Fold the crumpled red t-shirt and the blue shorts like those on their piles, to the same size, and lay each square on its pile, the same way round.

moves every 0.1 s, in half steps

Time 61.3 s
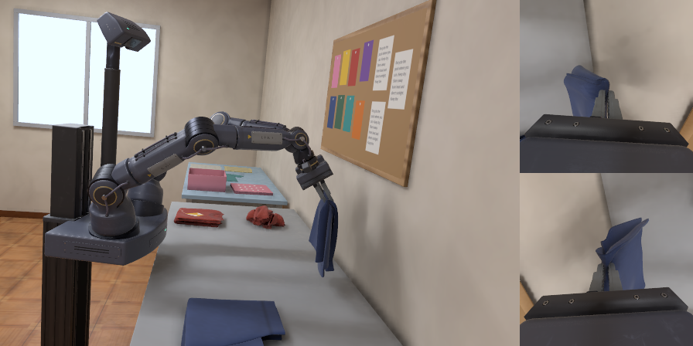C510 R568587598557582498418557503008e461539569 L570588646557582498582443497005e464537679

B490464509
B489457511
B487450513
B487446514
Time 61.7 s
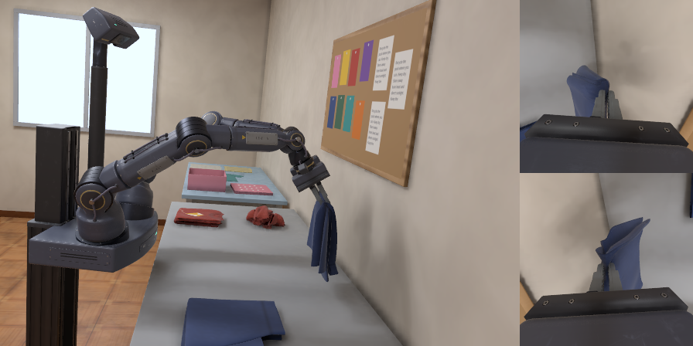C510 R563587586557582500418557500008e458539554 L564587634557582500582443499005e458537665

B485440515
B484436516
B483433516
B483430517
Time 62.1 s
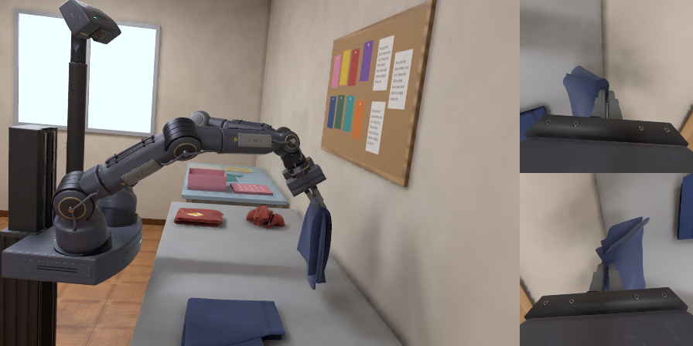C510 R558587568557582502418557496008e454539532 L556587616557582502582443503005e448537642

B483429518
B482428519
B482430518
B483431517
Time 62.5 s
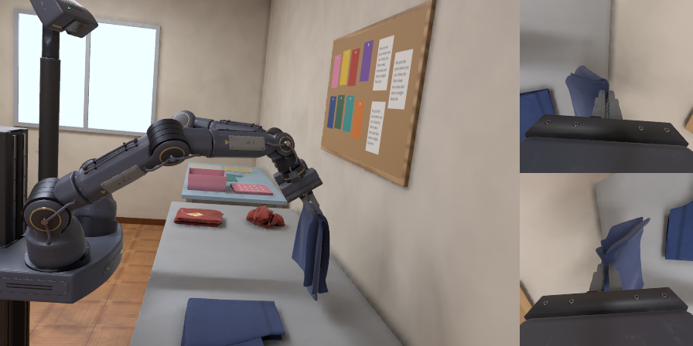C510 R553587548557582505418557492008e450539506 L548587596557582505582443507005e439538616

B484434516
B485438515
B485441515
B486447514
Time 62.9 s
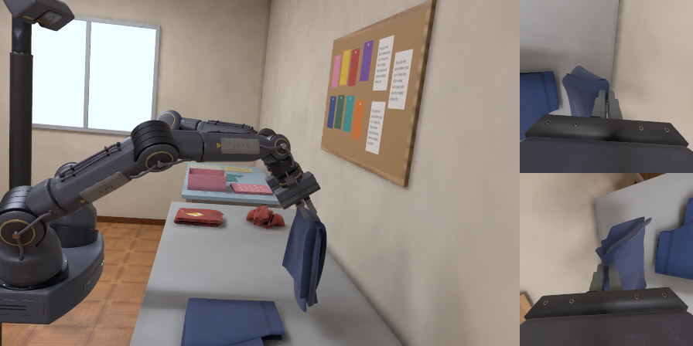C510 R549587529556582508419557489008e449539483 L542587577557582508581443511005e433538592

B488453512
B490460510
B492466508
B493474507
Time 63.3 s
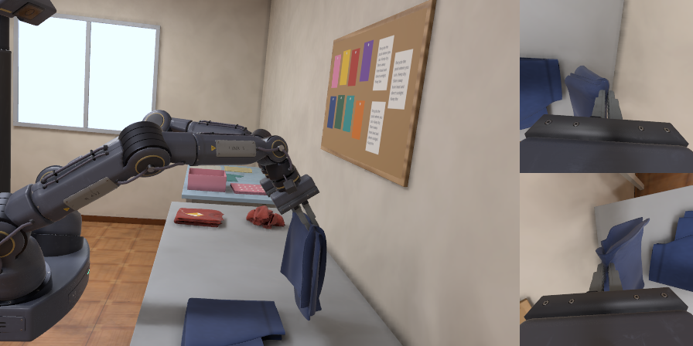C510 R547587517556582510419557486008e448539468 L539587565557582510581443514005e429538576

B495482504
B497490502
hold
hold
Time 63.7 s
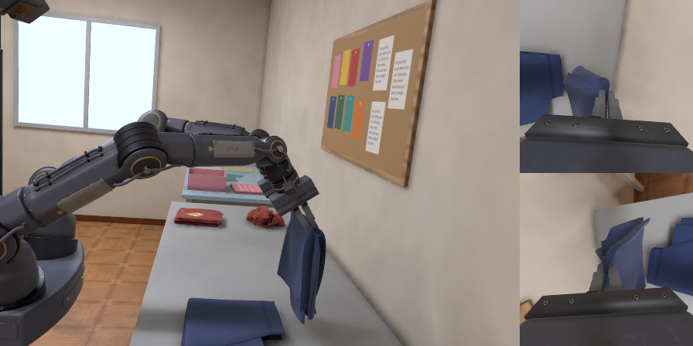C510 R546587513556582510419557485008e448539463 L538587561557582510581443514005e427538572

hold
hold
hold
hold
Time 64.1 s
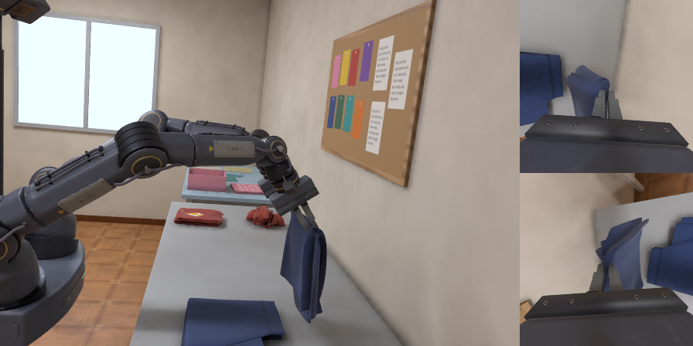C510 R546587514556582510419557485008e448539463 L538587561556582510581443514005e427537572

hold
hold
hold
hold
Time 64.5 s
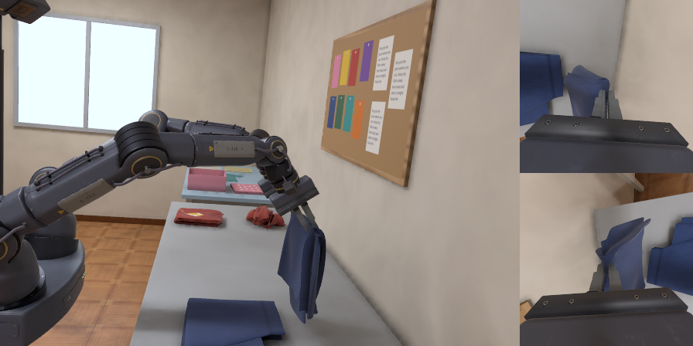C510 R546587514556582510419557485008e448539463 L538587561556582510581443514005e427537572

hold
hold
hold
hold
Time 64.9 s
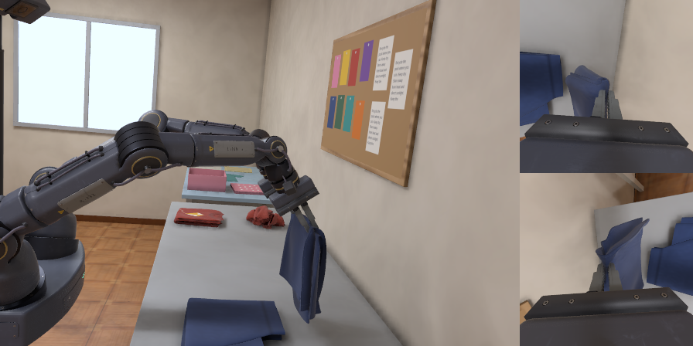C510 R546587514556582510419557485008e448539463 L538587561556582510581443514005e427538572

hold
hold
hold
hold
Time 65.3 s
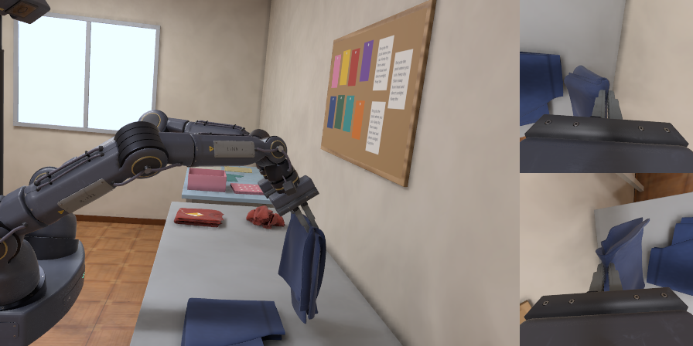C510 R546587514556582510419557485008e448539463 L538587561556582510581443514005e427538572

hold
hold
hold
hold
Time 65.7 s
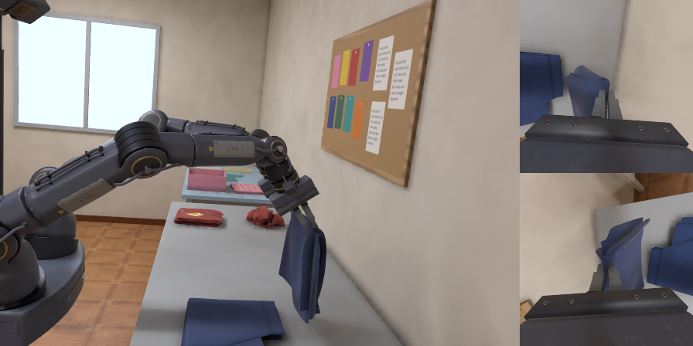C510 R546587514556582510419557485008e448539463 L538587561556582510581443514005e427538572

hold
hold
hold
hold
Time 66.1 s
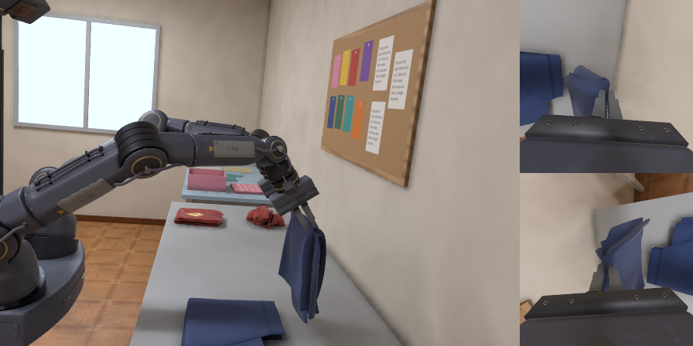C510 R546587514556582510419557485008e448539463 L538587561556582510581443514005e427538572

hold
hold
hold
Le502500489
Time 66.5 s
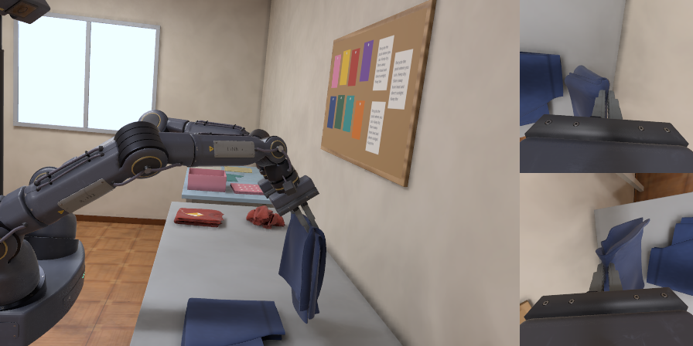C510 R546587514556582510419557485008e448539463 L538587561556582510581443514005e427538572

Le501496480
Le501494477
Le501494477
R502500501 L502500501
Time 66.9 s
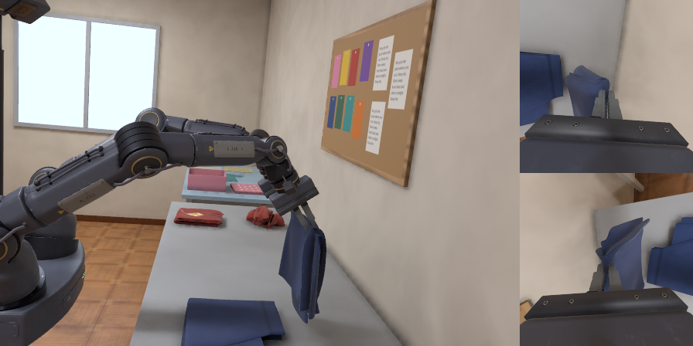C510 R546587514556582510419557485008e448539463 L538587561556582510581443514005e427535568

R511508502500500497500 L513508503500500497500e515518486
R523516507501502496500 L526516507501500496500e523532488
R533522508501502493500 L536524507502502494500e529542491
R535528509501502493500 L536530510501502493500
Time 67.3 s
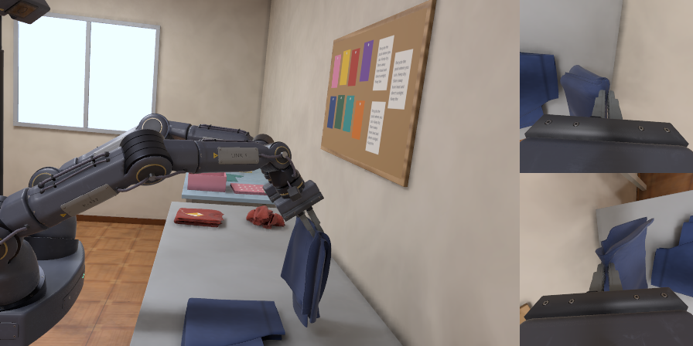C510 R551591515558581510420559486008e450544466 L543591562558581510579441513005e430540565

R530534508502502491500 L532534509501502493500
R523538507502502491500 L526536507502502491500
R513540503502502491500 L516540503502502491500
R500542500501502493500 L502542501501502493500
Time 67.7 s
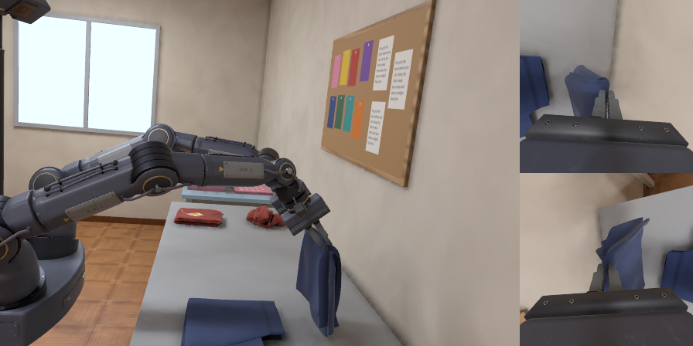C510 R557599517563577510424563488008e453549469 L549599564563577510576437512005e434547565

R486544498500502494500 L487546497501500493500
R474544496500500494500 L474544496
R466544494501500496500 L466544494501500496500
R461544493501500496500 L460540494
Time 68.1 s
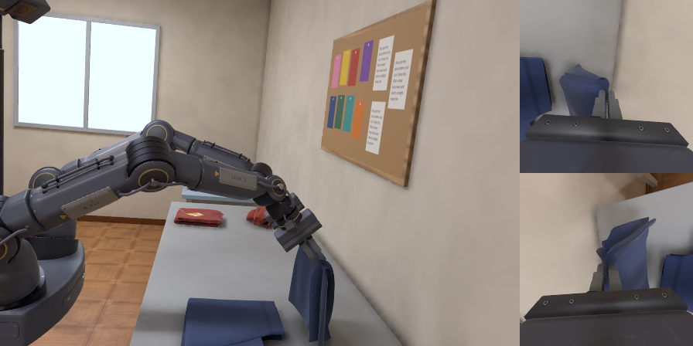C510 R553609516566575510426566489008e451546466 L546609563566575510574434511005e432543566

R458536493 L457538492500500497500
R456528493500500497500 L457528492500500497500
R451522492500500497500 L451524492501500496500
R446522493 L446522493
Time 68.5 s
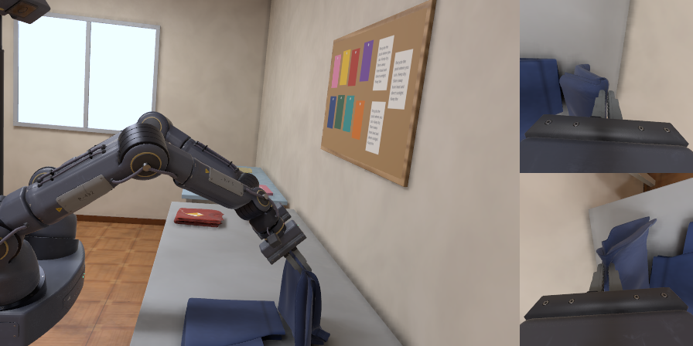C510 R544616515567573510428568489008e447539465 L537616562567573510572432511005e428536564

R444520491501500498500 L444520491
R444520491500500497500e478472504 L444520491501500498500
R445518490500500497500e478474510 L446520493
R445522490500500497500 L445522490500500497500
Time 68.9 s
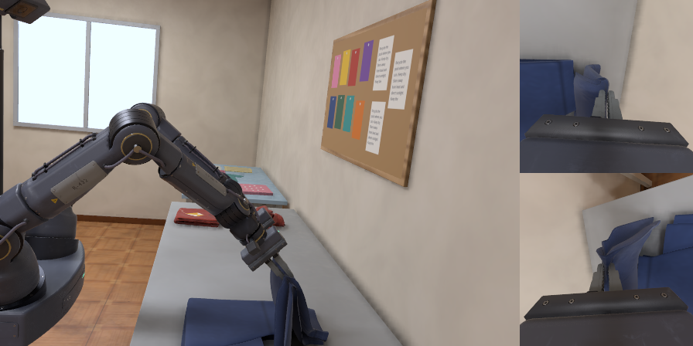C510 R533621513569572510429569489008e442532467 L525621560568572511572431511005e423530556

R448524492 L448524492500500497500
R450526494500500497500 L451528492
R451530492 L451532492501500498500
R451532492501500498500 L453530493501500496500
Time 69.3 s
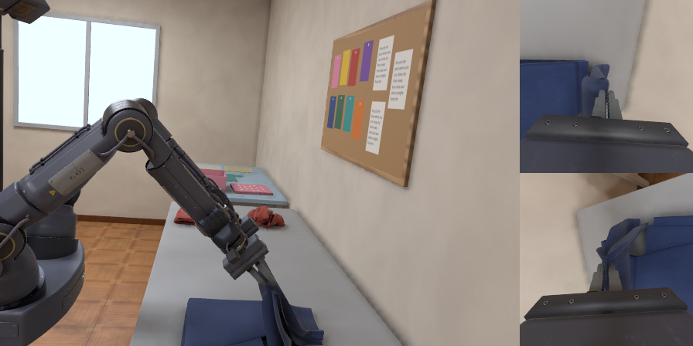C510 R522627511570571511430571489008e437528472 L515627558569571510571430511005e420529542

R454532492500502497500 L454530492
R454534492501502496500 L454532492501498496500
R456532493 L456532493
R454534492500500497500 L454534495501500496500
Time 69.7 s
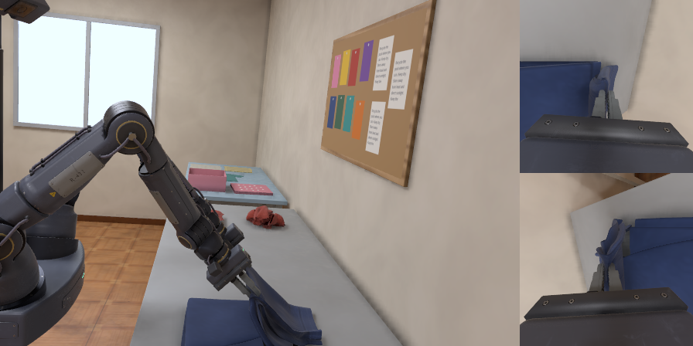C510 R513634510571570510431572490008e439530470 L506634557571569511569428511005e419534526

R453530493500500497500 L454532495
R453530493501500496500 L454530495500500497500
R453530493 L453530493500500497500
R454530492500500497500 L451530492501500496500
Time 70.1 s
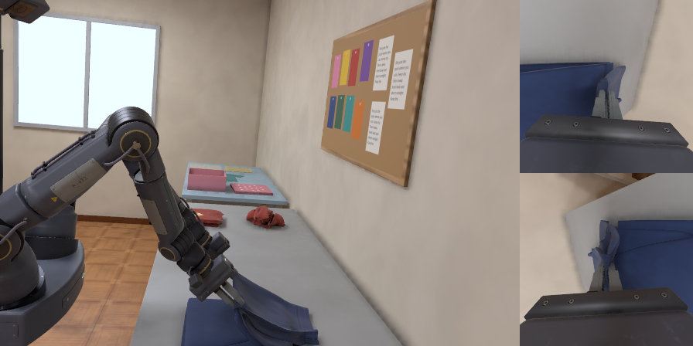C510 R504641508573568511433574490008e442533468 L497641555573568511567426510005e418540515

R453530493501500496500 L451530492
R453530493 L453530493501500496500
R451530495500500497500 L453530493
R453528493500500497500 L451530495
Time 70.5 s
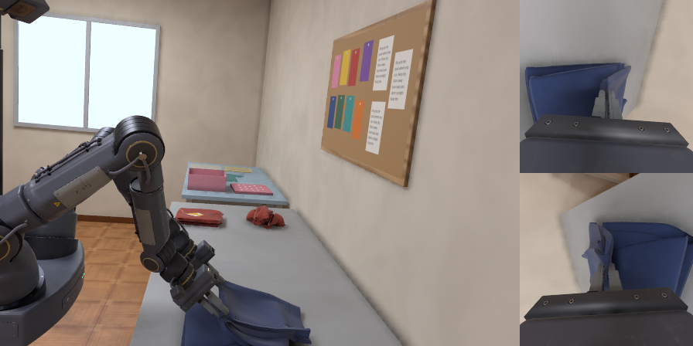C510 R494647507574566511435575490008e446537468 L487647554575566511565425510005e416549505

R456526493500500497500 L454526495500500497500
R463520494500500497500e511522515 L463522494
R470518495e509518514 L470518495501500498500
R479512497501500498500e508514509 L479512497501500498500e499514492
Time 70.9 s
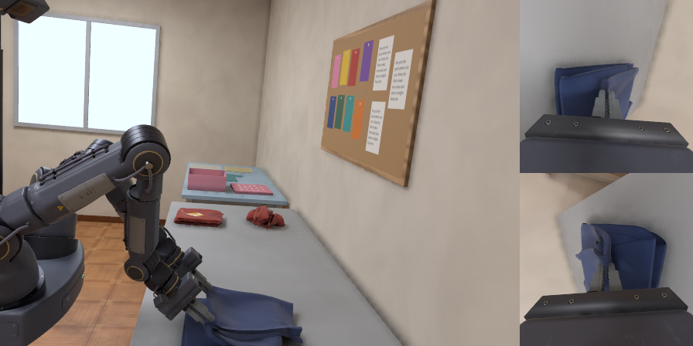C510 R486652506575565511436576490008e448542471 L479652553576565511564424510005e415555499

R489504498501500498500 L487506499e503502503
Le503500505
R497498500
hold
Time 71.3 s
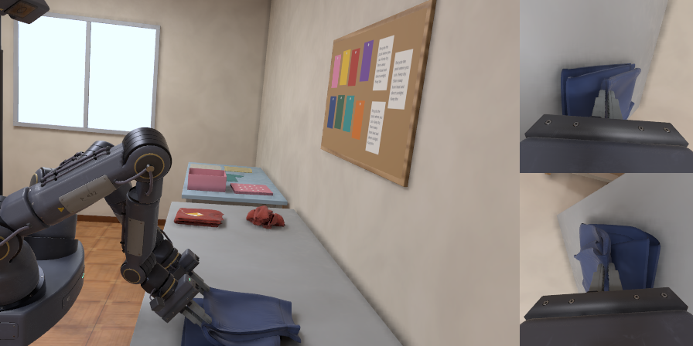C510 R485653506576564512436577491008e449543471 L478653553576564512564423509005e415556499

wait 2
R489504501 L489504501
R480510501 L480508501
R477512502 L477512502
R477512502 L477512502
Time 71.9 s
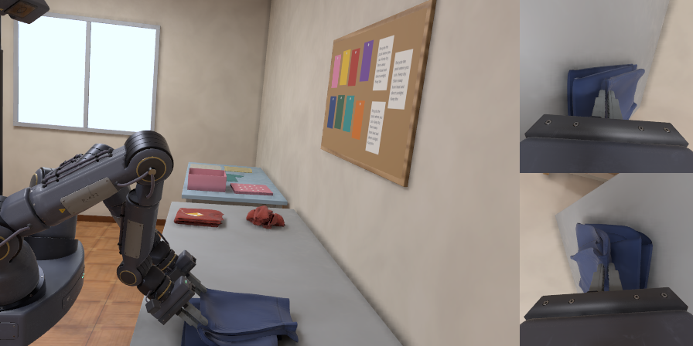C510 R482655506576564512436577491008e449545473 L475655553576564512564423509005e415558498

R477512502 L476512500
R476514500 L476514500
R476514500 L476514500
R479512500 L479512503e507510501
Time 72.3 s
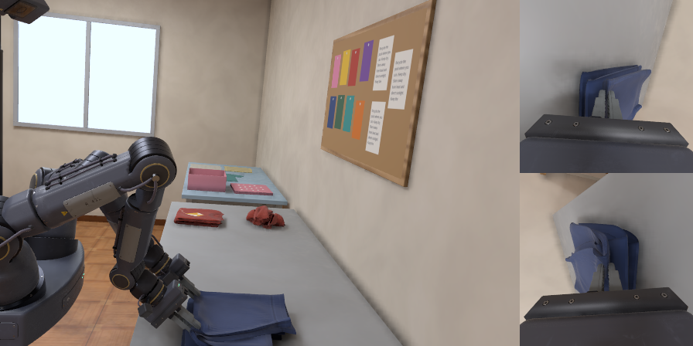C510 R478658506576564512436577491008e451548475 L471658553576564512564423509005e414561496

R484506500 L486506501e508502507
L493502502
hold
R497500500
hold
R497500500500500500505 L497500500500500500510
R499498502 L499498502500500500505
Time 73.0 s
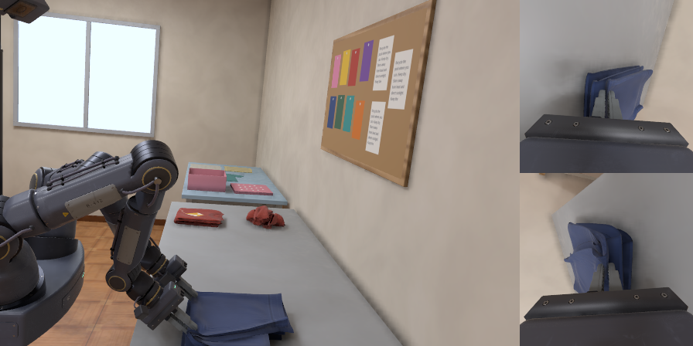C510 R476659506576564512437577491008e451550476 L469659553576564511563423509005e415562497

R502496501499500502512 L502494501500500500515
R504492501 L503492500
R504490501500500500518 L504492501500500500521
R504490501 L504492501
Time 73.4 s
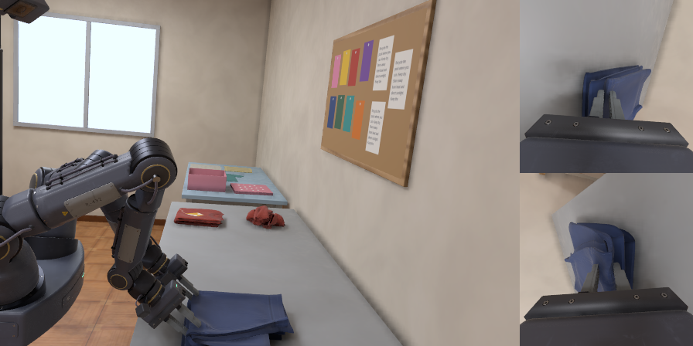C510 R477658506576564512436577491030e451548475 L470658553576564511564423509013e415560497

R504492501 L504492501
R503494500 L501494498
R500496500 L500496500
R492496501 L493496499
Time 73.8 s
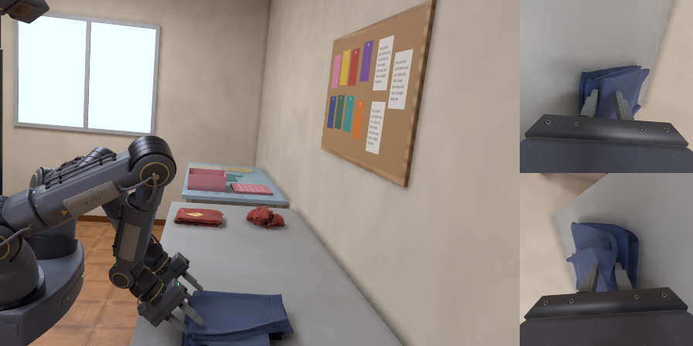C510 R478657506576564512436577491030e450547475 L471657553576564512564423509031e415559498

R480498499499500502504 L480498499499500502503
R469496497 L469496497
R463494497499500504505 L461494496499500504504
R463486497499500507500 L461488496499500507500
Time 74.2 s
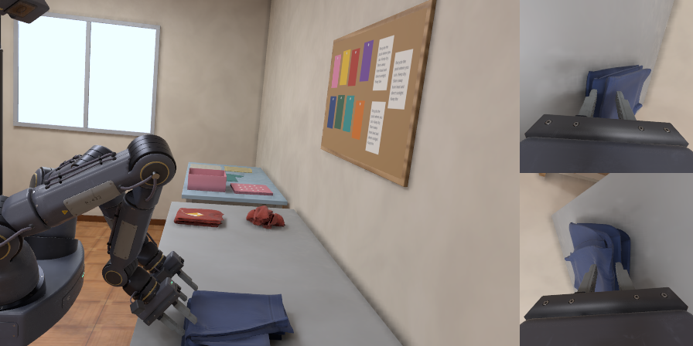C510 R473656505575566511435575490035e450546476 L466656552575566511565425510035e413558497

R466478497498500514500 L466480497497500513500
R473468498497500519500 L474468496498500517500
R480458499497500519500 L480456499499498520500
R486452498496500520500 L486452498497500521500
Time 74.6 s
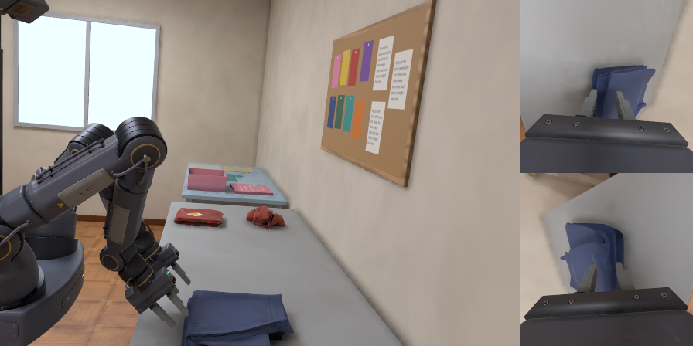C510 R467650505567574510427567489035e444536471 L460650552567574510573433511035e409543502

R491454498496500520500 L492456501496500520500
R497458500496500520500e444438473 L499460502496500520500
R502462501496500520500e446448480 L502460501496500520500
R506460502499500520500e450456481 L507460501496500520500
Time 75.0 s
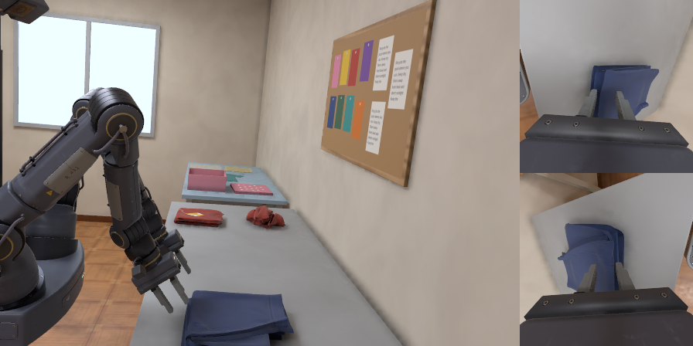C510 R467642505555583508418555487035e433523465 L459642552555583508582445513035e403523521

R510460501499500520500 L509462502497500519500
R516460503497500519500 L514462502499500520500
R519462503497500519500 L519464503499500520500
R524464503496500520500 L524462505497500519500
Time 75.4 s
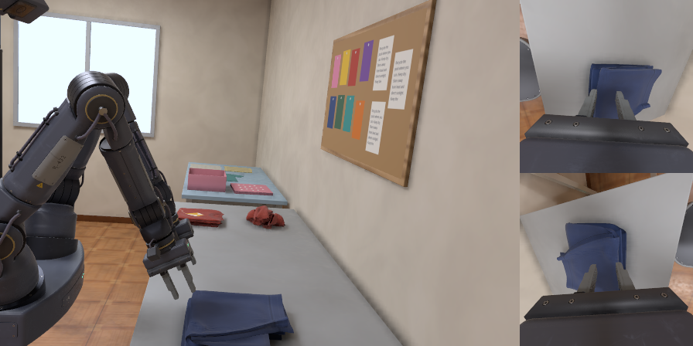C510 R470633505543590507411543487035e425517460 L463634552542590507589457513035e400512548

R527464502496500520500 L527462505497500519500
R531464503496500520500 L533462505496498520500
R534466503497498521500 L536464505496500520500
R539468504499498520500 L539466504497500519500
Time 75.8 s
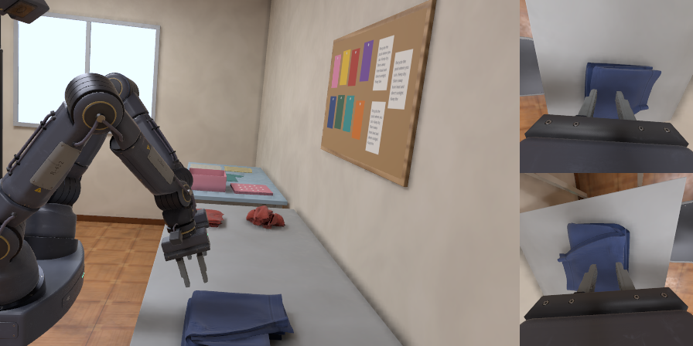C510 R477626506529596504405529486035e429519452 L470626553529596505594470515035e401513567

R539472504498500517500 L540470503498500517500
R536476505497500513500 L536476502497500516500
R529480504498500511500 L529482504498500511500
R519488503499500507500 L519488503498500506500
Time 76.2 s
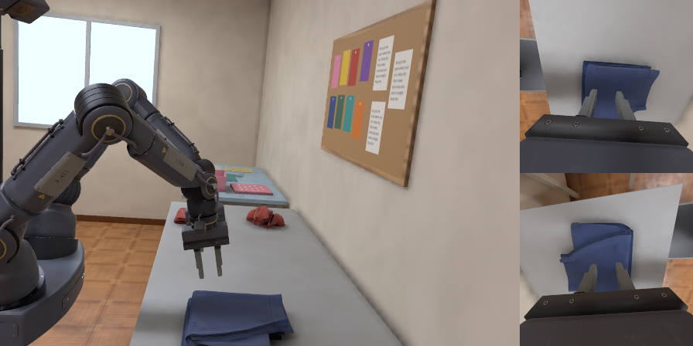C510 R485621507518598503403519485035e434523451 L478621554518598503597481515035e406517570

hold
L498498499500500500500
hold
hold
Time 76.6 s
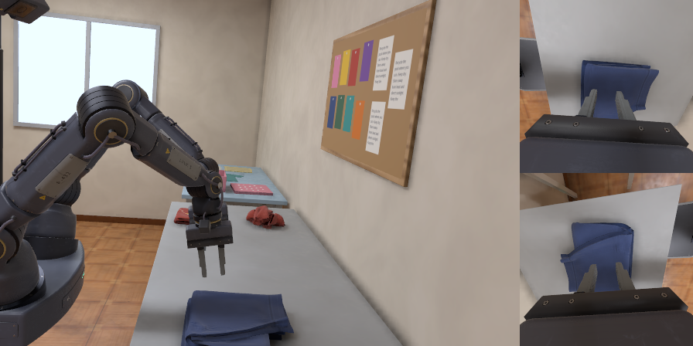C510 R486620507517598503403517485035e434524451 L479620554517598502597483515035e407517570

R508500509
R522502524500500500496
R538506538500500497500
R550512549500500497491
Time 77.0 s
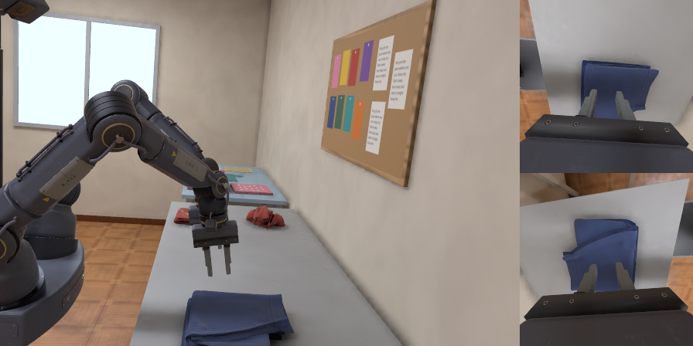C510 R491621511518598503403518485035e438527455 L479620554517598503597482515035e407517570

R558518555500502497500
R562522557500502497491
R562526554
R563530549501500496495
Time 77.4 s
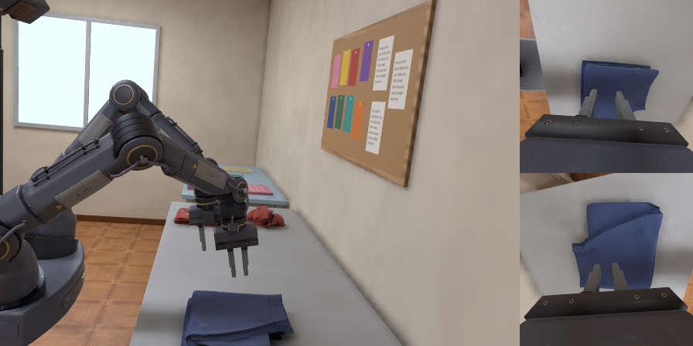C510 R504626523519598502403519486021e446537466 L479620554517598503597482515035e407517570

R560536541
R556538536501502496496
R552540529501502496500
R550542525501502496497
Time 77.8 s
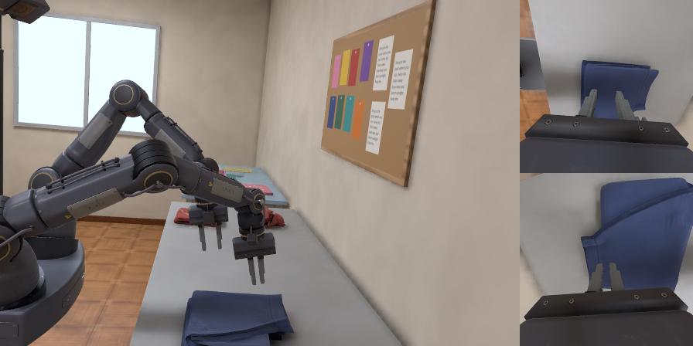C510 R516634531521598502403521487012e452551477 L479620554517598503597482515035e407517570

R547544519
R544546517501500496493
R541548511501500496500
R537548509501502496500
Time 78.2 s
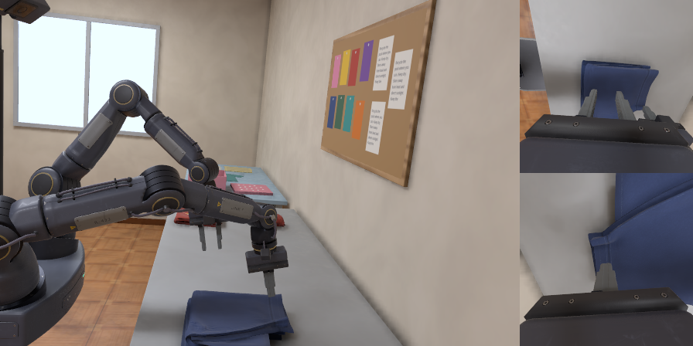C510 R526644535522597503403523488000e455566484 L479620554517598503597482515035e407517570

R533548505
R528548501
R520540496
R514534491
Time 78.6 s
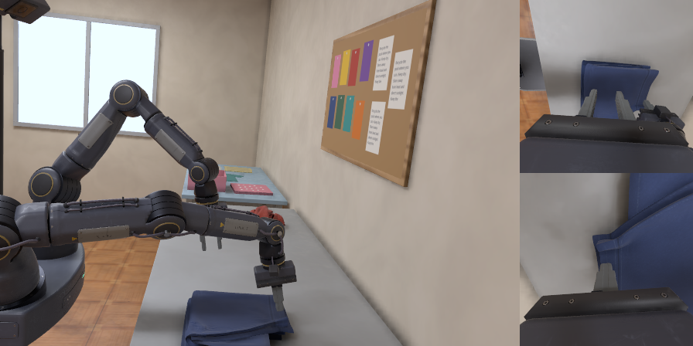C510 R533654535523597503403523488000e455581490 L479620554517598503597482515035e407517570

R506524490
hold
hold
hold
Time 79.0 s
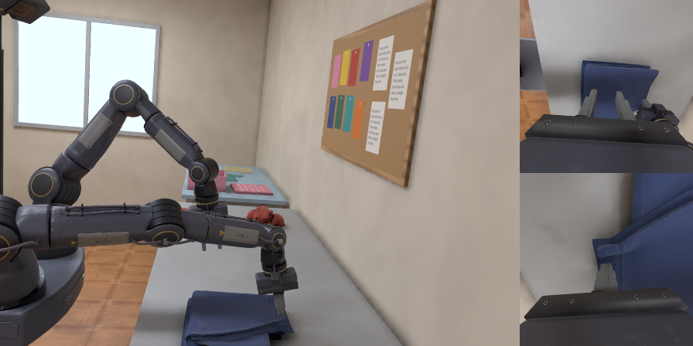C510 R534657534523597503404524488000e455584491 L479620554517598503597482515035e407517570

hold
R497498497
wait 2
R496498489
R499500480
R500502476
